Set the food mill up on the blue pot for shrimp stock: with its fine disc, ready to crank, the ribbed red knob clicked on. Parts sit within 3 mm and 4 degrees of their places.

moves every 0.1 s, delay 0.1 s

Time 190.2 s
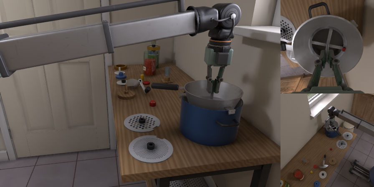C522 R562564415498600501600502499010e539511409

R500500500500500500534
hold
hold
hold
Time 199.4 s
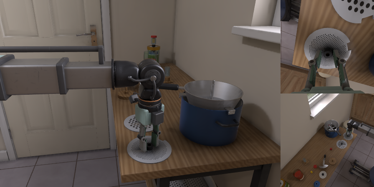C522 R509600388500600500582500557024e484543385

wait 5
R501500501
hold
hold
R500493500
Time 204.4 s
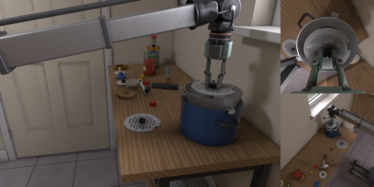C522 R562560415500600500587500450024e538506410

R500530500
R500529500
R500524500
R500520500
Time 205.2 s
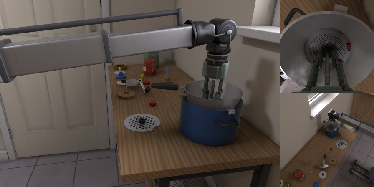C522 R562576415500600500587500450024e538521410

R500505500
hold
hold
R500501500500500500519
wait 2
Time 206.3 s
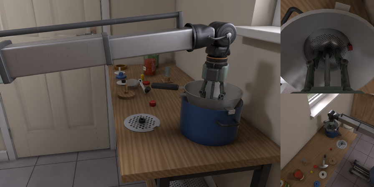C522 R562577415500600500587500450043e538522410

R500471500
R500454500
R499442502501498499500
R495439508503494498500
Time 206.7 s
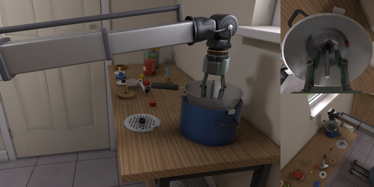C522 R562567415500600500587500450043e538511410

R490442517506490497500
R481455532509486496500
R473468546511483496500
R466484557512481496500
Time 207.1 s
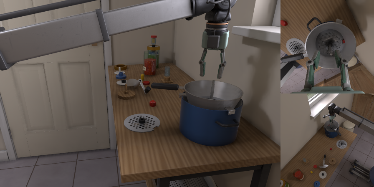C522 R559549422503600507592500461043e531496413

R464495561512480496500
R464505560513479497500
R464510560514479498500
R465514558514479499500
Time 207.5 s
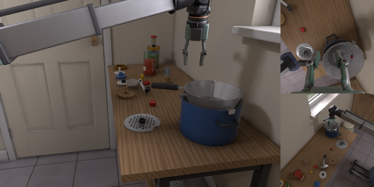C522 R548546440504598520598500480043e522496421

R465517557514479499500
R466519556514479500500
R466521555514479501500
R466522555514480502500
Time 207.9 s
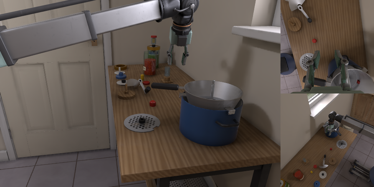C522 R535553461497593538600500508043e513506432

R466524555514480503500
R466526555514480504500
R465529556513479504500
R465532555513480505500
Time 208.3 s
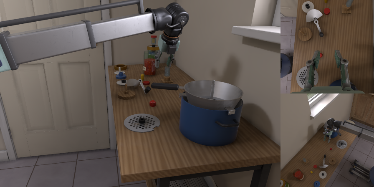C522 R523561480484585550595500531043e510517443

R465533554512480505500
R469533549510483505500
R473532543508485505500
R479529533506490504500
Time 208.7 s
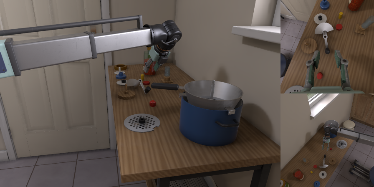C522 R512572498468577555586500551043e508531456

R485526524
R492517513
hold
hold
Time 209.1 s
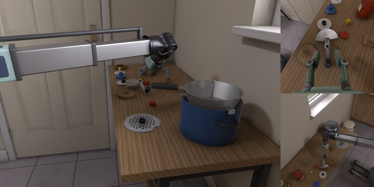C522 R507580505461574556582500557043e507538461

R500500500
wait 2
R497506504
R494512509500499500500
R490519514
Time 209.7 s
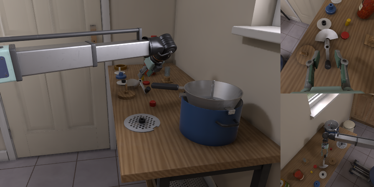C522 R507580506462574556582500557043e507538462

R489522517
R488524517
R488523517
R490519514
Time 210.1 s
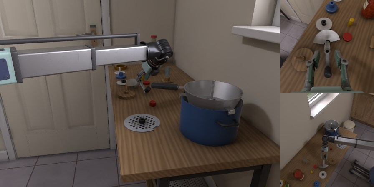C522 R503588512461574555582500558043e503546468

R492514511
R496509506
R498504504
R499502502
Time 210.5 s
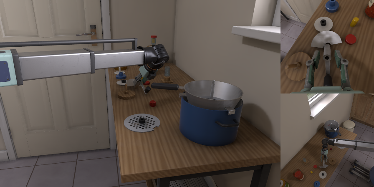C522 R500593515461574555582500558043e501550470

hold
R499500500500500500460
R500500500500500500460
R500500500500500500460
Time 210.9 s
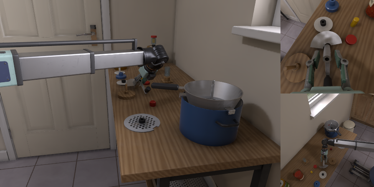C522 R500593515461574555582500557043e501550470

R500500500500500500460
hold
hold
hold
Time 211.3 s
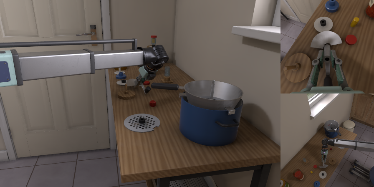C522 R500593515461574555582500557020e501550470

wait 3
R500493500
R500484500
R500471499
R502463497499501500500
R509459486497503498500
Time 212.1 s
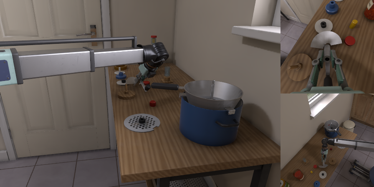C522 R500589515461574555582500558020e501546470

R517459474495506497500
R524461461493508496500
R529464454492510495500
R531467451491510495500
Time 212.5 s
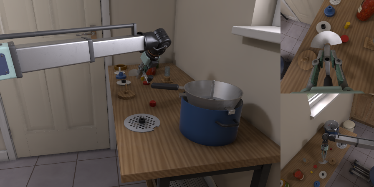C522 R505575508466577554585500553020e502532465

R532469448490511494500
R533470447489511495500
R533471446488512495500
R534472447488512495500
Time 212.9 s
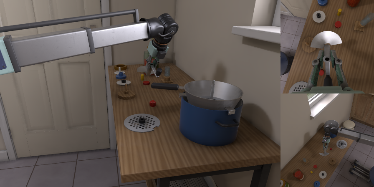C522 R515565491478585548591500542020e506519453

R534473446488512495500
R534474446487512496500
R534475445487512496500
R534475445487512497500
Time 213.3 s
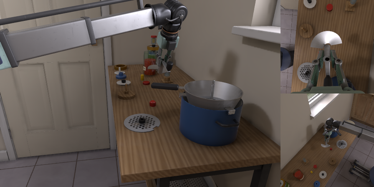C522 R528555471490593536596500527020e512505440

R534476445487512497500
R534476444487512498500
R534477444487512498500
R534478444487512499500
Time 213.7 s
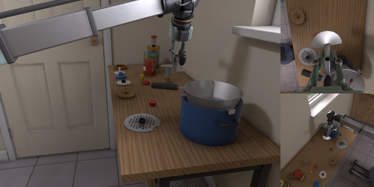C522 R540546452497597523599500513020e520496430

R534479444488511499500
R534480444488511499500
R534482444489510500500
R531485448490509500500
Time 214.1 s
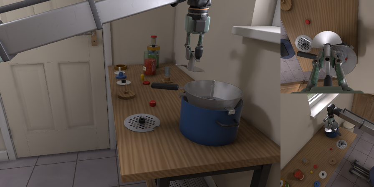C522 R551540433500600509600500500020e529488420

R528489454492507500500
R522496463494505500500
R517502472
R511504483
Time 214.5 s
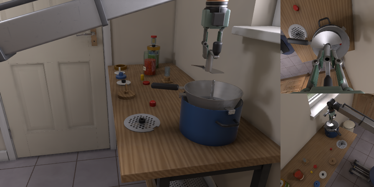C522 R560536418500600501600500492020e537486412

hold
hold
hold
R500504500
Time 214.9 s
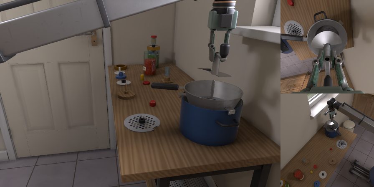C522 R563537415500600500600500492020e539487410

R500509500
R500513500
R500514500
R499512500
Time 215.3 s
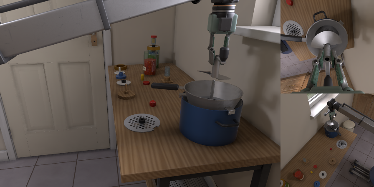C522 R563540415500600500600500492020e539489410

R499511500
R500511500
R500512500
R500514500
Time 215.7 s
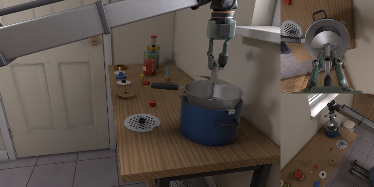C522 R562545415500600500600500492020e538493410

R500516500
R500519500
R500523500
R500525500
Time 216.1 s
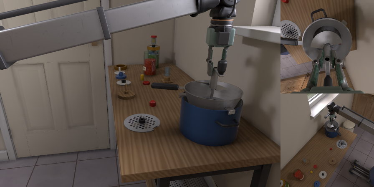C522 R562550415500600500600500492020e538498410

R500526500
R500525500
R500522500
R500516500
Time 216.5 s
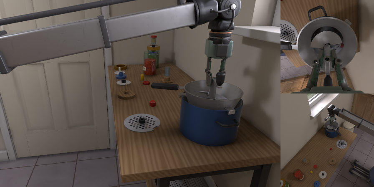C522 R563560415500600500600500492020e538507410

R500511500
R500508500
R500506500
hold
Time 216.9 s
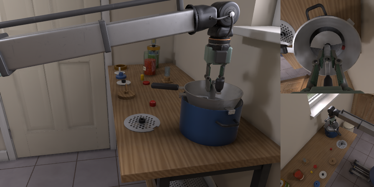C522 R563564415500600500600500492020e538510410

hold
hold
R500501500500500500523
hold
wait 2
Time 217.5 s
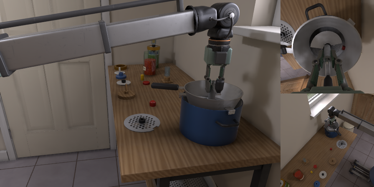C522 R563564415500600500600500492023e538511410

hold
hold
R500492500
R500479500
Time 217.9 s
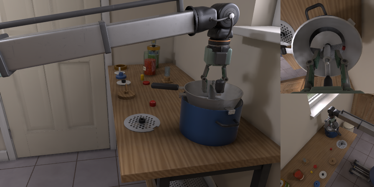C522 R563564415500600500600500492043e538510410

R498466502
R494459506
R486463516500499500500
R476473527
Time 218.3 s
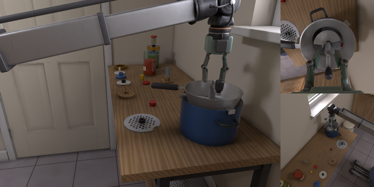C522 R561552417500600500600500492043e537500412

R467488538500498500500
R460502546500498500500
R457515549500498500500
R456523550500498500500
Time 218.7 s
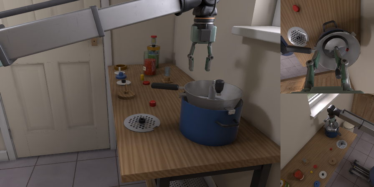C522 R551549429501600500600499494043e529497420

R457529549500498501500
R459532547500498501500
R460535546500498500500
R461538545501498500500
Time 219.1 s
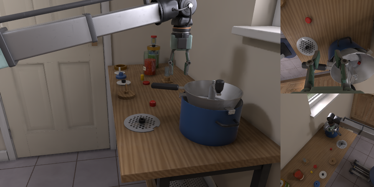C522 R535561447500600500600500496043e512508438

R462540543501498500500
R464542541501498500500
R467544537500498500500
R471542533500498500500
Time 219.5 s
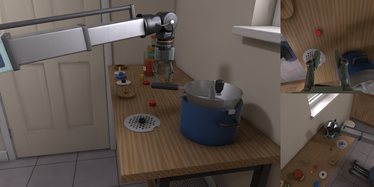C522 R522574461500600500600500499043e500520450

R478539525
R485535517
R491526510
R496515505
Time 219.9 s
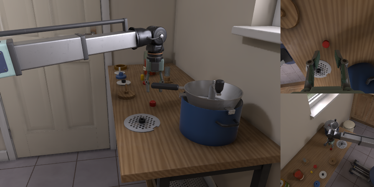C522 R516586468500600500600500500043e495529455

hold
R500501500
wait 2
R500507500
R500515499
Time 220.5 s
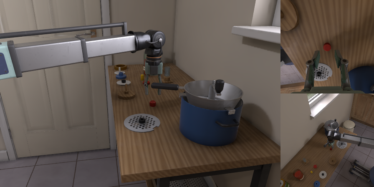C522 R516588469500600500600500500043e494533456

R500522499
R500525499
R500524500
R500521500
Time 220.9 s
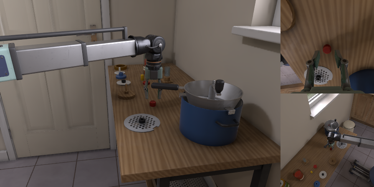C522 R516594468500600500600500500043e494538456

R500516500
R500511500
R500506500
R500503500
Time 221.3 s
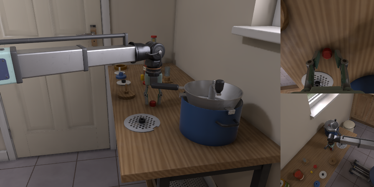C522 R516600468500600500600500500043e494543456

hold
R500501500500500500460
R500500500500500500460
R500500500500500500460
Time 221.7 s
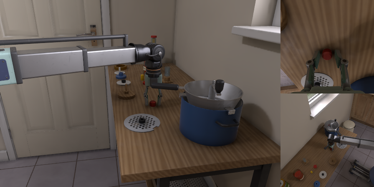C522 R516601468500600500600500500043e494544456

R500500500500500500468
hold
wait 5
R500492500
R500483500
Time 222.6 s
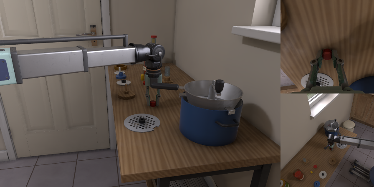C522 R516601468500600500600500500027e494543456

R503469497
R506460493
R513451485
R518445479
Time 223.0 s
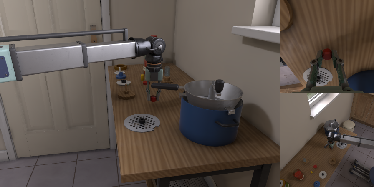C522 R517591467500600500600500500027e495533454

R525444471
R529446466
R533450462
R536454459
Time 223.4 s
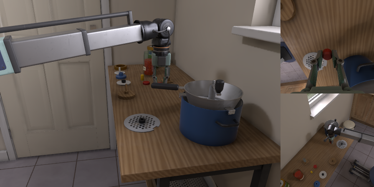C522 R525572458500600500600500500027e504517445

R538458457
R540460455
R541464454
R541466453
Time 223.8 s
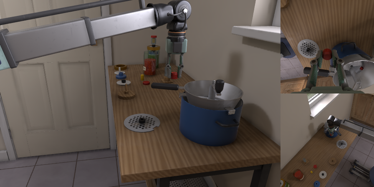C522 R536560445500600500600500500027e513507436

R542471451
R543475450
R541483453
R538492457
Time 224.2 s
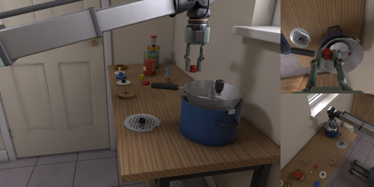C522 R552548427500600500600500500027e530496418

R529503467
R520511477
R511512488
hold
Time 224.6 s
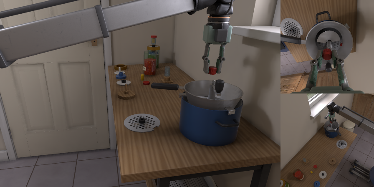C522 R561548417500600500600500500027e537497411

hold
hold
hold
R500503500
R500507500
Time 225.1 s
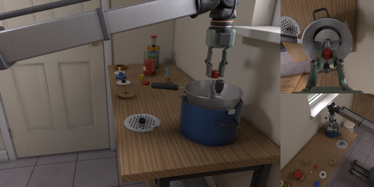C522 R562550415500600500600500500027e538498410

R500509500
R500509500
R500509500
R500509500
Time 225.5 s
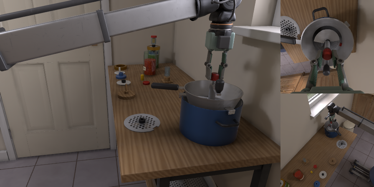C522 R562553415500600500600500500027e538501410

R500510500
R500509500
R500509500
R500509500
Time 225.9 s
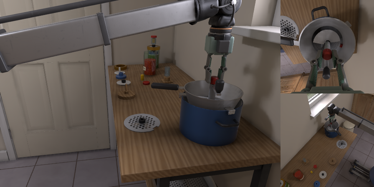C522 R562556415500600500600500500027e538503410

R500510500
R500513500
R501515500
R501517500
